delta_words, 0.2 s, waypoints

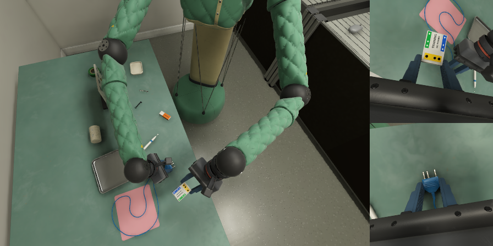R -52 812 188, 43 87 25, 50 1 -87, 31. L 36 698 95, -57 79 -22, -64 -26 72, 39. Camera 830, 3 89 45, 100 -3 0

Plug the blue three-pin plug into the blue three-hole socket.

R up 14 away 1 tipaway 0 close 31 L right 0 close 10
